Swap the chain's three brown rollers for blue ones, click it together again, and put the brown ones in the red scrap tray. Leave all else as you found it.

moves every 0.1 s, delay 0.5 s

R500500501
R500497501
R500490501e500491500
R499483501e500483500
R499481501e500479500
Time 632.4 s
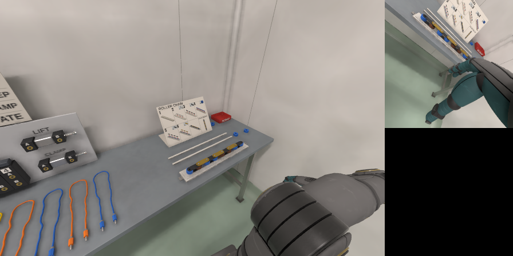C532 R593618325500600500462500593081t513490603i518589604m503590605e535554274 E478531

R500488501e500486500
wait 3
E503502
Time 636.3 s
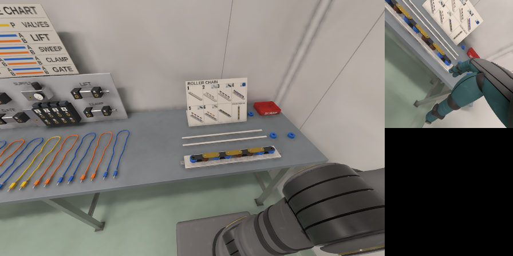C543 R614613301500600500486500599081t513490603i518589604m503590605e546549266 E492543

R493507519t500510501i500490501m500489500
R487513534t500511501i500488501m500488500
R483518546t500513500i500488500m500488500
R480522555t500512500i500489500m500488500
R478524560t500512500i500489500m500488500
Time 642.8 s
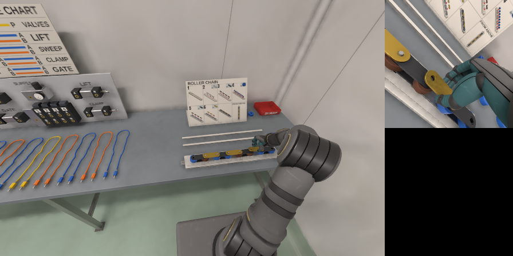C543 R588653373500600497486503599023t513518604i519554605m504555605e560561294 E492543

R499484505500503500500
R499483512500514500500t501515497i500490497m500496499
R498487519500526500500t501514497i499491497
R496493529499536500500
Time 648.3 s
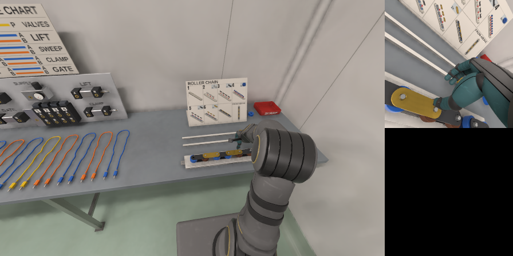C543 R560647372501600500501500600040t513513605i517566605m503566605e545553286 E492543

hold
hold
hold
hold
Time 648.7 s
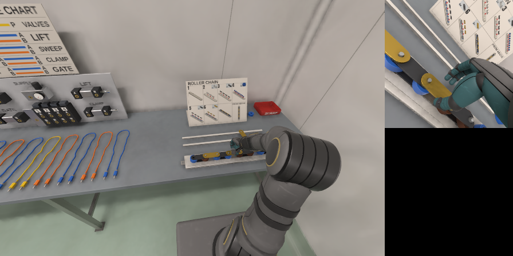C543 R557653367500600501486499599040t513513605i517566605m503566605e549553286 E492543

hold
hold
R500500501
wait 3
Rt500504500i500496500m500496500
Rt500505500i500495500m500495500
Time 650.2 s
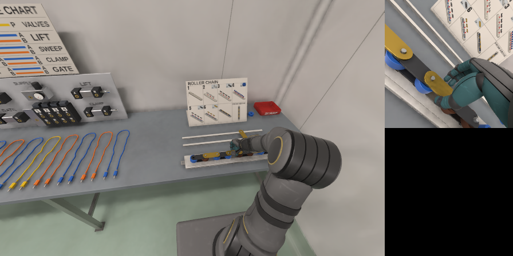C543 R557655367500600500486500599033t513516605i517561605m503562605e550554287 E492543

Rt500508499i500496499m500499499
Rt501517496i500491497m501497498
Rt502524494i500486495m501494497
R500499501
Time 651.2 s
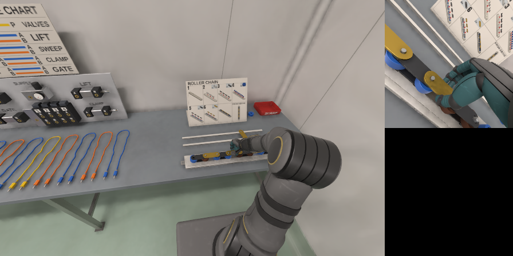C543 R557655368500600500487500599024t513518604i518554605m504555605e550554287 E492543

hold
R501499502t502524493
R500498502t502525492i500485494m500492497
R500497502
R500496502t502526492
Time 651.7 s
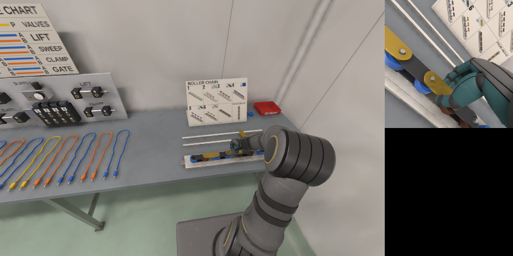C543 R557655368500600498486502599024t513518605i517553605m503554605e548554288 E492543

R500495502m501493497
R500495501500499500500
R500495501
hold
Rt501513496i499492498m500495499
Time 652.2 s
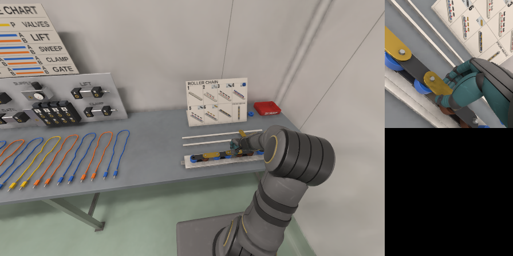C543 R557655368500600498486502599023t513517605i518553605m503554605e548554288 E492543

Rt500503499i499497500m500498500
Rt500497502i499499502m500500502
Rt500498501i500498500m500500501
R501500499501500500500t500499501i500498500m500500501
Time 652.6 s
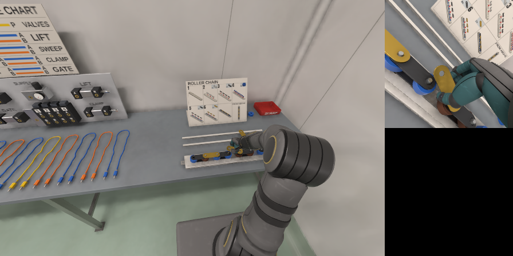C543 R557653369501600498486502599000t514535600i518543601m504548603e548554288 E492543

R501499497502500500500i500498500m500499501
R501497497
R500494499501500501500t500497502i500503501m500501501
R500489502501501501500t500500502i500499501m500497501
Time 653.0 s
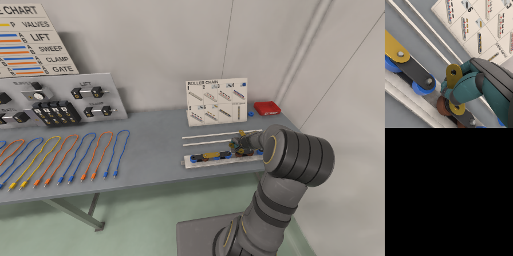C543 R557653368500600498486502599000t513535601i517543603m504546603e548554288 E492543

R499484505500504500500m500496501
R499484511500513500500t500499500i500499500m499500500
R498488517499524500500t500504499m500501499
R497493524500530500500t500505498i500500499
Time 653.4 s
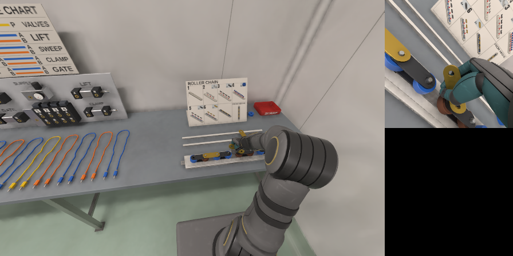C543 R557653368501600499486501599000t513532602i517543604m504546604e548554287 E492543

R496496528500532500500t500506498i500499499m500500499
R496498531500532500500t500506498i500498499e456512526
R496499534500536499500t501506498i500496498m500497499e447521531
R497499537500540499500t501507498i500495498e440531534
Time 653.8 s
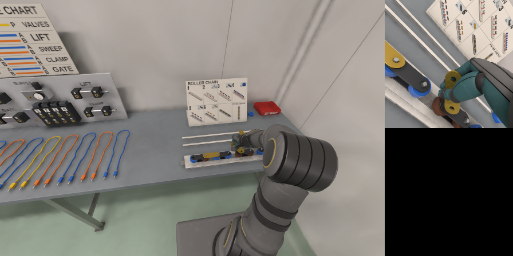C543 R557648370500600500495500600001t513530605i517543605m503544605e543552286 E492543

R496498539501543498500t501507497i500494498e439541537
R496498539501543498500t501507497e448550538
R495501535501541498500t500496501i500502501m500502501
R497503523500528499500t500499502i499499501m500499502
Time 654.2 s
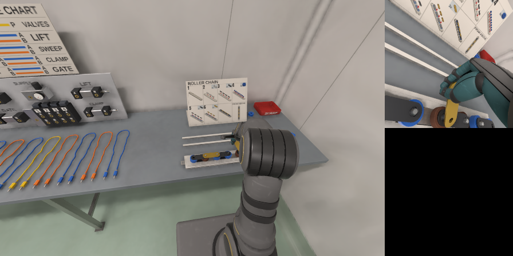C543 R556647378499600499529501596000t513534603i517543604m504544604e533554291 E492543

hold
Rt500502501i500498500
Ri500497499m500499499
Rt501505498i500495498m500498498
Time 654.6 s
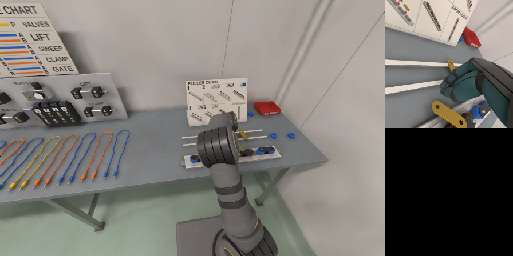C543 R554646393499600500576501565000t513536602i518542604m504542604e511572307 E492543

R503501498496499500500t501501499i500501500m500502500
R506502494490497499500t501491500i501513502m500511501
R511504490483494499500t501483500i501521501m500520501
R514505486478492498500t501483500i500522500m500517500
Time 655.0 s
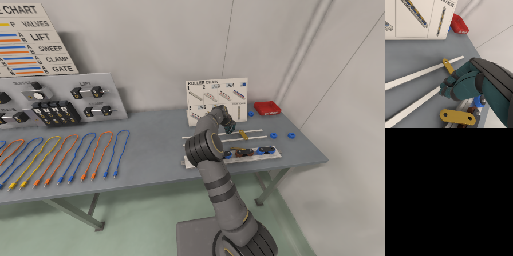C543 R554646397500600500587500550000t512534605i518542606m504542606e509577310 E492543

R516506484475492498500m500514500
R515507483474492498500
R515508483473491498500m500504500
R515507484474491498500
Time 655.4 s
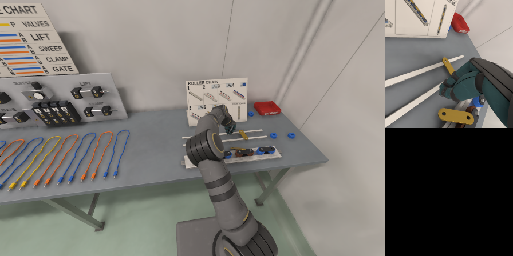C543 R555647396501600493585503552003t513530605i518544606m504547606e511577312 E492543

R513506486478492498500i500501500
R510505489483495499500
R506503493489497499500
hold
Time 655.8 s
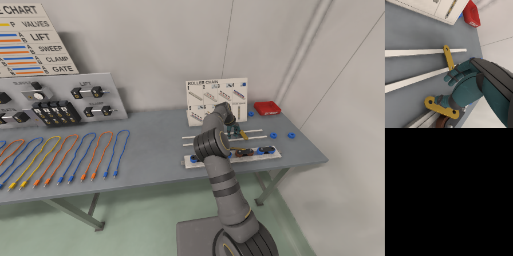C543 R559649390505594467581516557034t513516605i518563605m504563606e516580316 E492543

hold
hold
R500507498500500501500
R500514496
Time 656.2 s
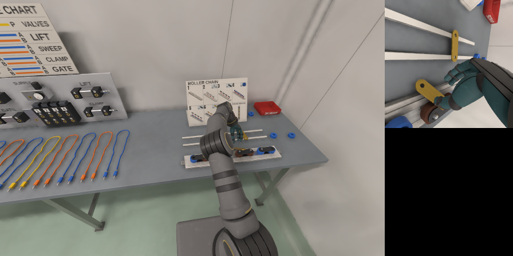C543 R565651384512580441576531558037t513515605i518564605m504564606e521587321 E492543

R500520493500499501500
R500521491500499501500
R501517491
R502512492
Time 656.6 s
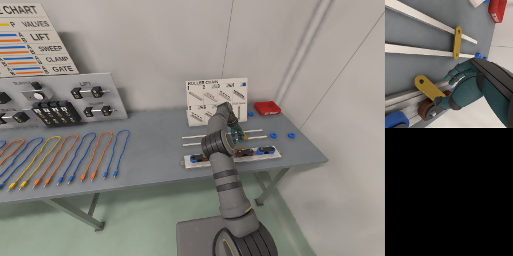C543 R565651383512578439575533557037t513515605i518564605m504564606e521587321 E492543

R501506495
hold
hold
R501500500
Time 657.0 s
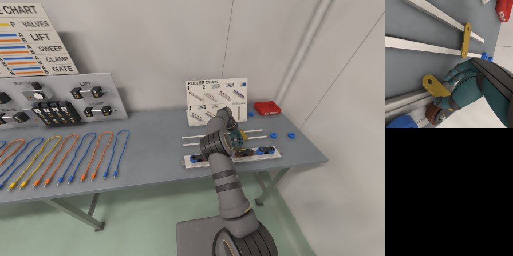C543 R565659380512578439574534558037t513515605i518564605m504564606e519587321 E492543

hold
hold
hold
hold
hold
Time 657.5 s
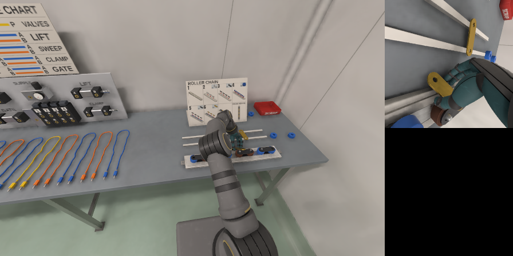C543 R565660379512578439574534558037t513515605i518564605m504564606e519587321 E492543

hold
Rt500505500i500495500m500494500
hold
Rt500505500i500495500
Rt500505500i500495500m500494500
Rt500499500i500495500m500499500
Ri500497500
Rt500506499m500498499
R501499499t501513497i500496498m500496498
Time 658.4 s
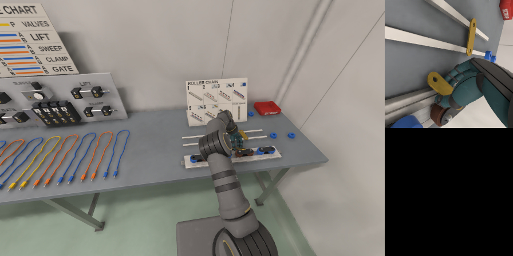C543 R565660379512578439574534558028t513519605i518560605m504559606e519587321 E492543

Rt501517496i500493498m500494498
Rt501514497
R500500500i499492498m500494498
hold
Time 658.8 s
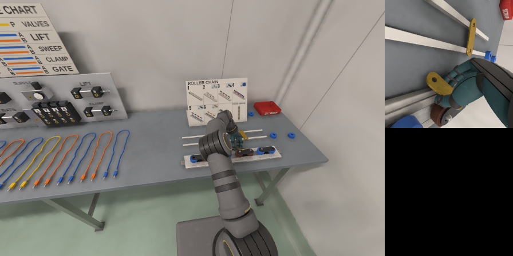C543 R565660379512578439574534558028t513517605i518557606m504558606e519587321 E492543

Rt500511497i499492498
Rt500512497i500491498
Rt500506498i500495499m500497500
Rt499500500i500499500m500498500
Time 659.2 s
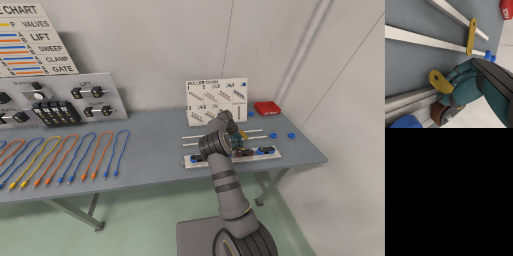C543 R565660379512578439574534558022t514522604i518557605m503557605e519587321 E492543

R500497501t499495502i500502501m500500501
R500494503t500496502i500502501m500500501
R500492505i500501501
R500491505t500501500i500499500m500499500
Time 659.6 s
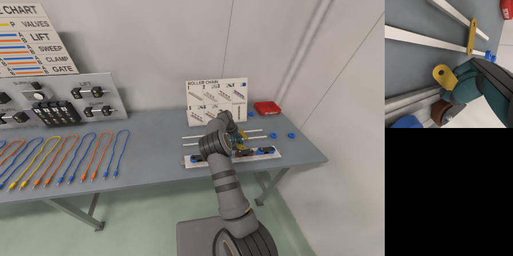C543 R565661379512578439574534558005t514533601i517549603m503552604e519587321 E492543

R500493504t500504499i500497499m500497499
Rt500505499i500496499m500497499
Rt500505498i500496499m500497499
Rt500505499m500497500
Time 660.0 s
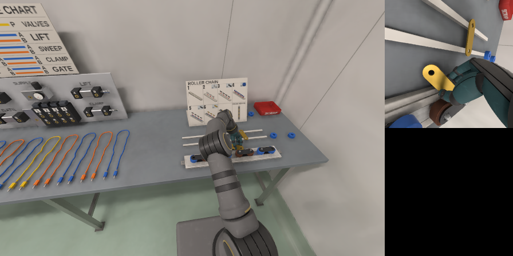C543 R565659379512578439574534558009t513530603i517551604m503552605e519587321 E492543

hold
Ri500497499
Rt501504499m500497499
Ri500496499
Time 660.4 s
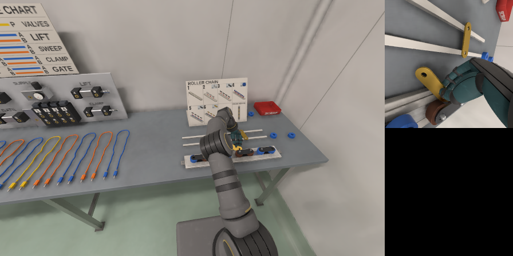C543 R565657381512578439574534558003t513533603i517548604m503549604e520587321 E492543

Rt501505498
Rm500497499
hold
hold
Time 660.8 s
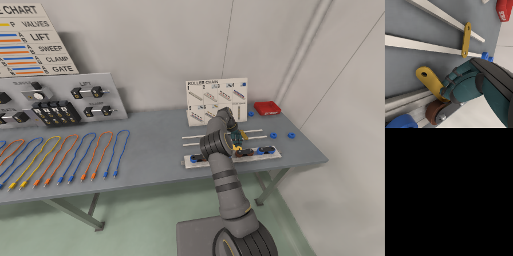C543 R565657381512578439574534558002t513534603i517547604m503549605e520587321 E492543

R498495504
R494490508
R491487512501502501500
R488488513502505503500
R485492514504511506500
R483496514506517508500
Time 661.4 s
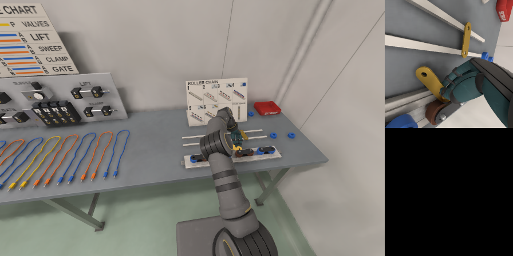C543 R565657381512578439574534558001t513534603i518546604m503548605e520587321 E492543

R480500515508520510500t500505498
R479501515509522510500
R478501515509522511500
R478502514509522511500
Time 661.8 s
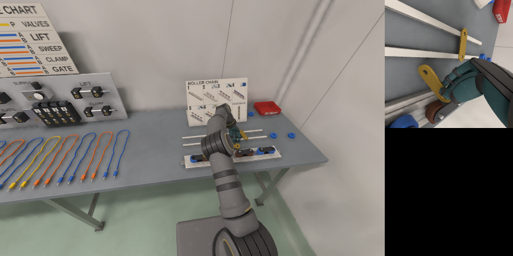C543 R561653385508579440576534556001t514533603i518547604m503547604e522589323 E492543

R479501514509522511500t499505499
R478502514509522511500
R479502514509522511500
R479503513508521511500t500506498i500496499
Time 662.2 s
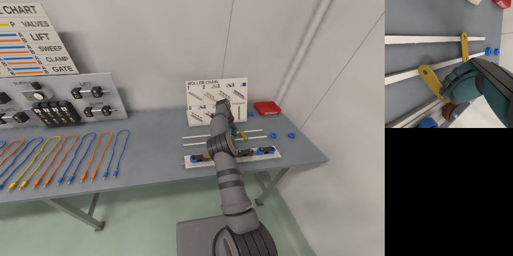C543 R554653390488584447582538542001t514533603i518547604m503547604e526593325 E492543

R484506510506516508500
R489508507504511506500i500495499
R494510504503506503500t500506498m500498500
R498509502
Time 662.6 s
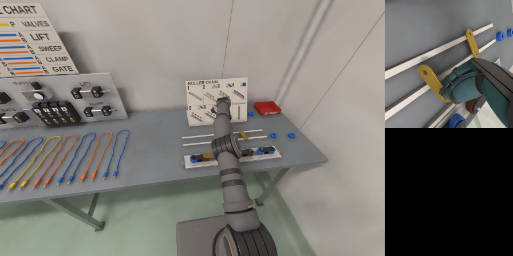C543 R545654395464586463586546523001t514533603i518547604m503547604e530597326 E492543

R500506500t500507497i499495498
Ri499495498m501497499
hold
R500500500
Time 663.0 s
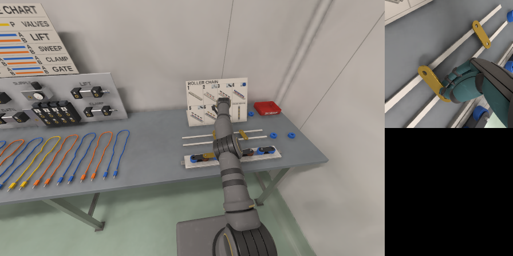C543 R538657400448583481584554508000t514533603i518546604m503547604e531598327 E492543

hold
Rt500505499i500496499m500498499
Rt500502500i500499500m500499500
Rt500499500i500501500m500501500
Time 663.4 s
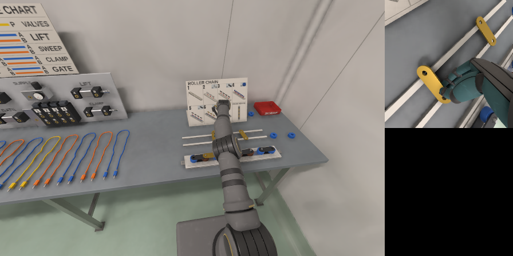C543 R538659400447583482583555507000t513534603i517546605m504546605e531597327 E492543

Ri500501500m500502500
Rt500498500i500502500m500502500
Rt500497500i500502500m500503500
Rt500493500i500506500m500507500
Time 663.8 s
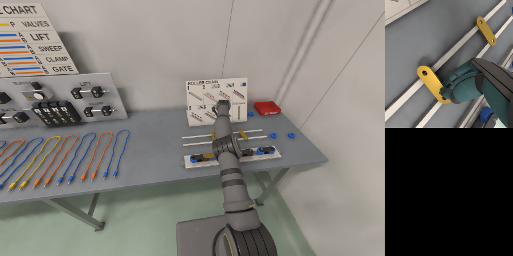C543 R538659400447583482583555508000t513533603i518546605m504546605e531597327 E492543

Rt500487501i500512500m500512500
Rt500488501i500512500m500512500
hold
Rt499495500
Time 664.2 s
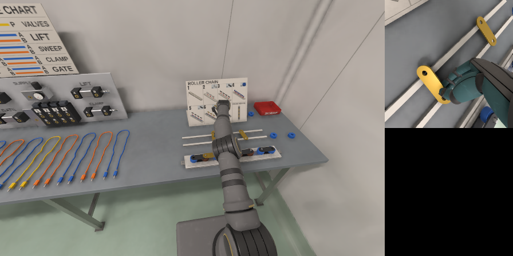C543 R538659400447583482583554508003t513532603i518548605m504548605e531597327 E492543

hold
hold
R500500500
hold
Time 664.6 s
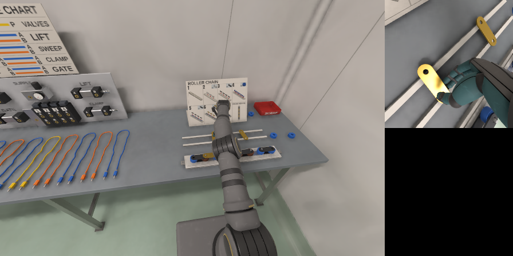C543 R538659400447583482584554508024t513522604i518558605m504559605e531597327 E492543

R500501500
R500501501
R500502501
R500502501
hold
R501501501
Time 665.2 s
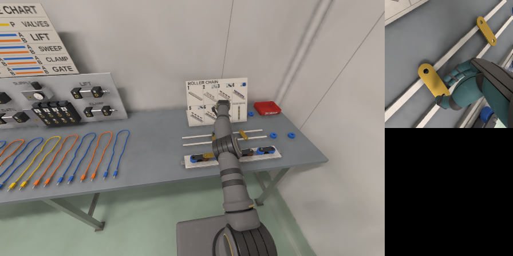C543 R538659400447583482584554508033t513517604i518562605m504562605e531598327 E492543

hold
hold
hold
R500489499t500496500i500503500m500503500
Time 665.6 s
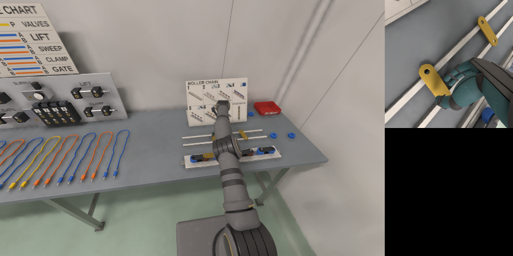C543 R537660401447583482584554508033t512517604i518562605m504562605e531599327 E492543

R500478498500499500500i500504500
R498467493502494499500
R495464486505488498500
R492470478509476495500
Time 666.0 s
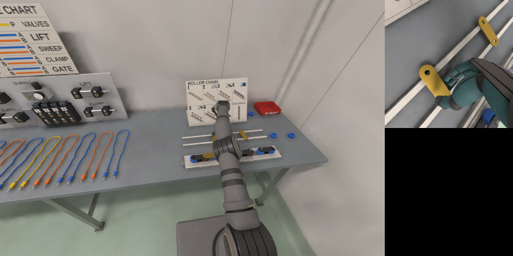C543 R538660401447583482584554508033t512517604i518562605m504562605e531599327 E492543

R490481472513466493500
R488492467515459492500
R487497464516457492500
R487499462516457492500
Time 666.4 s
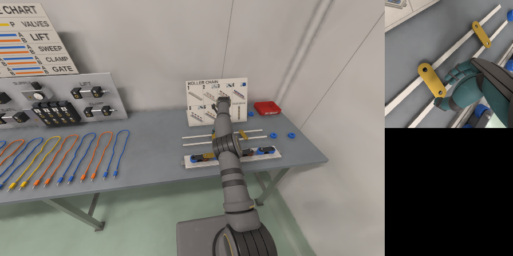C543 R537651399449584481583553514039t512513604i518566605m504565605e528590324 E492543

R487499461516457491500
R487500460516457491500
R488501461516457492500
R488503462516458493500
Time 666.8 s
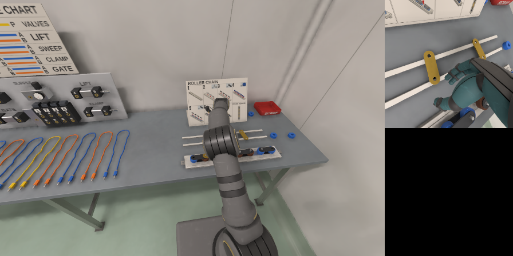C543 R534646388467592478570540559040t512513604i518566605m504565605e520568308 E492543

R489505465515460493500
R491510472512469494500
R494515480508478496500
R498519489504488497500
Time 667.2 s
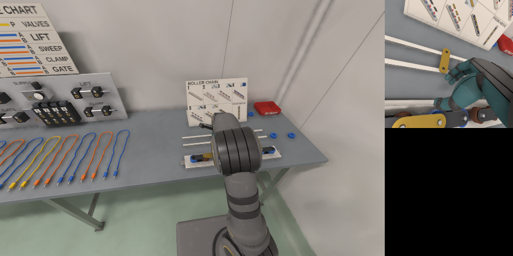C543 R529646374488598485531518593040t512513604i518566605m504565605e525555290 E492543

R500519495
R500513499
hold
hold
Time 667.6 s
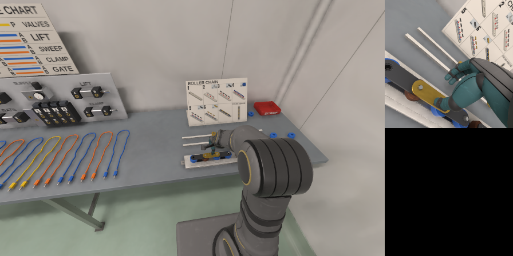C543 R526648365498600498493502600040t512513604i518566605m504565605e533551281 E492543

hold
Rt500501500i500499500m500499500
Rt500505500i500495500m500495500
hold
